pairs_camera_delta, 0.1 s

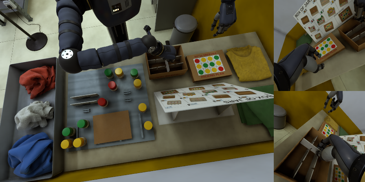R 167 -186 713, 11 26 96, 97 -23 -4, 0, tips 16 42 123, 22 56 124, 4 55 122, -10 40 66, -22 39 59. L 416 -322 673, 6 27 96, -16 -95 28, 13, tips 15 -27 124, 15 -66 125, 7 -44 74, -10 -40 66, -22 -39 59. Base. Camera 733, -6 -28 -96

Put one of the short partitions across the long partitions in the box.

R: position x=+1 y=+2 z=+7 rotation rx=+0.0 ry=+0.1 rz=+0.0 thumb thumb_x=+1 thumb_y=+13 thumb_z=-6 index index_x=+0 index_y=-6 index_z=-2 middle middle_x=+0 middle_y=-5 middle_z=-3 ring ring_x=+0 ring_y=+0 ring_z=+0 little little_x=+0 little_y=+0 little_z=+0 | L: position x=+0 y=+0 z=+0 thumb thumb_x=+0 thumb_y=+0 thumb_z=+0 index index_x=-1 index_y=+0 index_z=+0 middle middle_x=+0 middle_y=+0 middle_z=+0 ring ring_x=+0 ring_y=+0 ring_z=+0 little little_x=+0 little_y=+0 little_z=+0 | base forward=+0 left=+0 turn_left=+0.0
